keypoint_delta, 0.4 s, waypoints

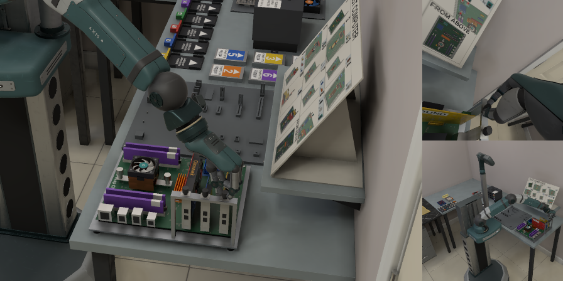R 49 890 1008, 7 100 -5, 81 -9 -57, 2, tips 15 33 125, 16 57 125, 6 45 70. Base. Camera 1040, 1 60 80, 100 -2 0

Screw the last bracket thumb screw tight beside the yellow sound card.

R500499501496501501505500496t493497500i507503500m500500499 B500500500
